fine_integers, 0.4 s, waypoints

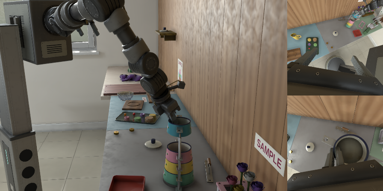R 275 -688 236, 51 2 -86, -15 -98 -11, 7. L 323 -10 532, 11 -61 -78, -96 -27 8, 110. Base. Camera -499 -1435 659, 62 74 -28, 76 -65 -2
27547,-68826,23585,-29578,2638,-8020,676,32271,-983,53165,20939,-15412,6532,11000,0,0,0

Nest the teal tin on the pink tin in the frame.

27547,-68826,22985,-29587,2635,-8021,35,32275,-951,53148,20932,-15414,6530,11000,-4,-2,3
